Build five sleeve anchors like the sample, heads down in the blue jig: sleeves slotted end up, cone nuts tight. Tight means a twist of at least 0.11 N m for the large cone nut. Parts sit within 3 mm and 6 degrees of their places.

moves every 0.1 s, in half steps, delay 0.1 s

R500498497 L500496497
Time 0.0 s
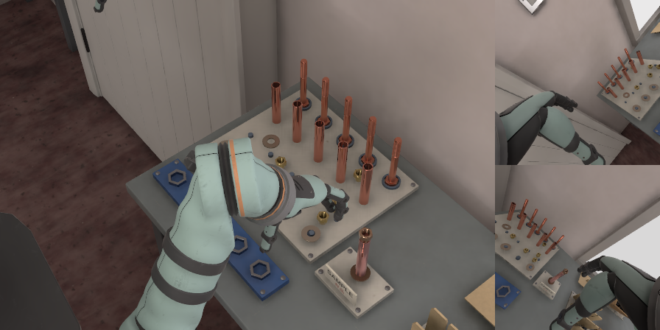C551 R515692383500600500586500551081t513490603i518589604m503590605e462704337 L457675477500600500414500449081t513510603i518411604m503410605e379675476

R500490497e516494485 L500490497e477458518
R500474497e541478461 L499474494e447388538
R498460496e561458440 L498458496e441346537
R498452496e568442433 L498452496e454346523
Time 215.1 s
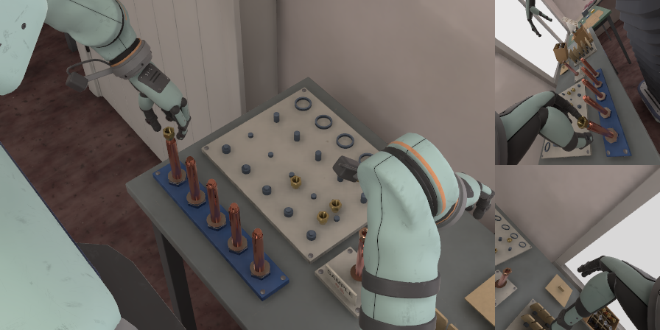C551 R554680373500600500580500560081t513490603i518589604m503590605e527686305 L468717447499600501408499538016t513481604i513441605m506463562e389631455

L500496491500444500500e466526485
L499496494499442498500e453556474
L497498499502436499500
L499498498503420501500
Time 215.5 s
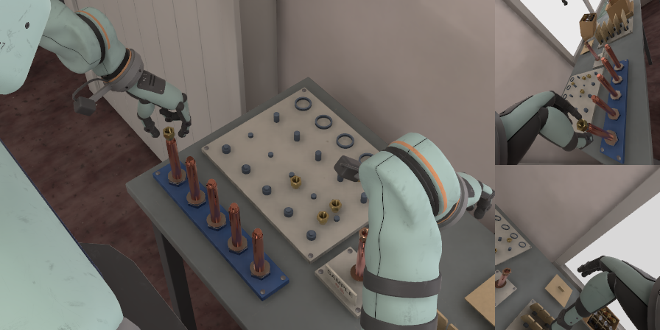C551 R554680373500600500580500560081t513490603i518589604m503590605e527686305 L468717446499600499400499496016t513481604i513441605m506463562e382635452

L502496499502404499500
L503494501503398498500
L502496499502402499500
L501496497503420501500
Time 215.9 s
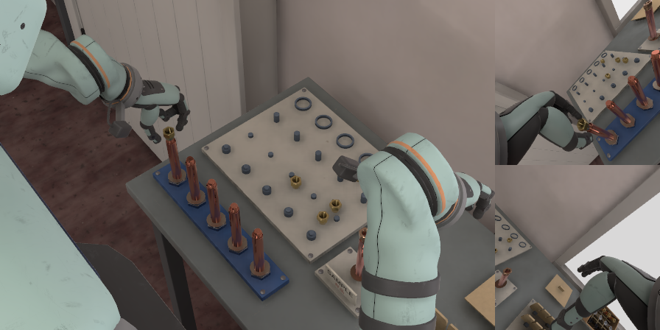C551 R554680373500600500580500560081t513490603i518589604m503590605e527686305 L468717446500600499424499435016t513481604i513441605m506463562e379653445

L498498497503442501500
L500498496503464501500
L500498496501482502500
hold
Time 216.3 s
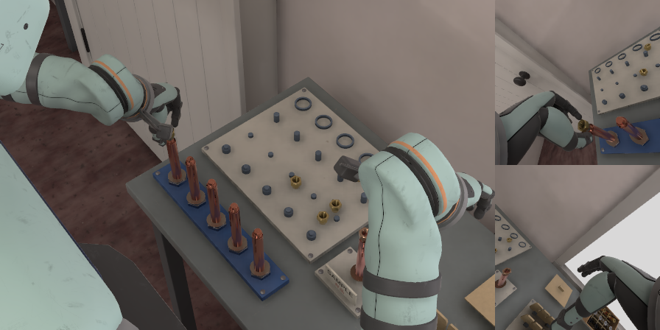C551 R554680373500600500580500560081t513490603i518589604m503590605e527686305 L468717446501600500462500408016t513481604i513441605m506463562e384669438

L499498498501498502500
hold
hold
L500496496
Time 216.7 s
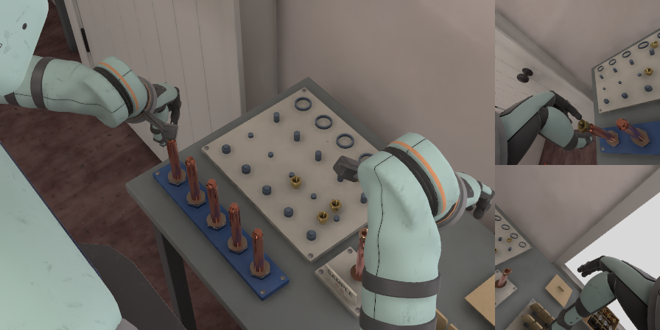C551 R554680373500600500580500560081t513490603i518589604m503590605e527686305 L468717446500600500465500406016t513481604i513441605m506463562e385670437

Li500501500
Lt500496500i500505500
L499498498500502500500
L499498498500504500500t500496500i500505500
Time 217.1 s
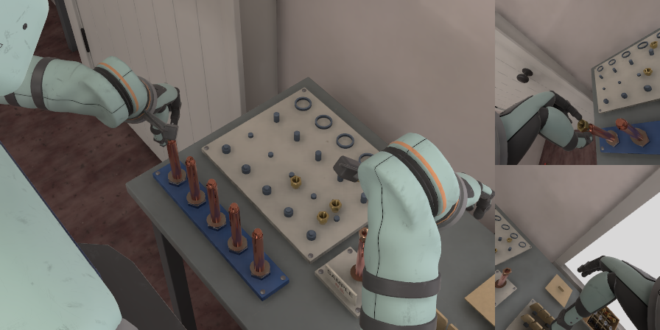C551 R554680373500600500580500560081t513490603i518589604m503590605e527686305 L468717446500600500464500407013t513479604i513443606m506463562e385670437

L501496497500504500500t500496500i500505500
Li500505500
L499496498500502500500t500497500i500506500
L499498498500508500500t500501500i500502499
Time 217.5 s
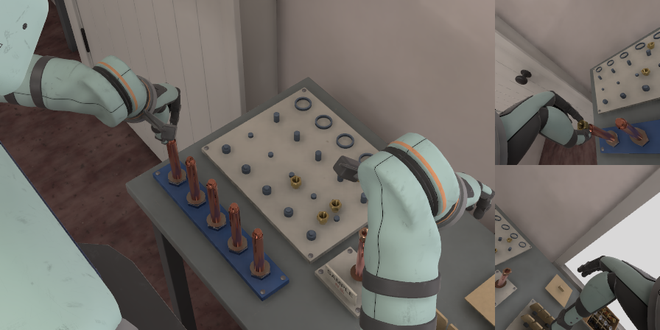C551 R554680373500600500580500560081t513490603i518589604m503590605e527686305 L468717446500600500462500407007t513476604i513448606m506463562e385670438

L498498497500512500500t500496499i501505498m500500499
L498498497500528500500t501491498i502508497m500500497
L499498498500550500500t501488497i502510497
L499498498500572500500m500500497
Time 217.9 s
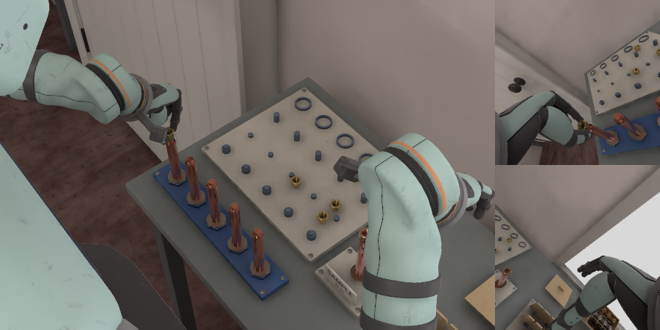C551 R554680373500600500580500560081t513490603i518589604m503590605e527686305 L468717446500600500447500415006t513475604i514449605m506463561e383666440

L499498498500594500500i501511497m500500497
L500498496498604501500t500490497
L500498496497604499500m500500497
L499498498497592499500
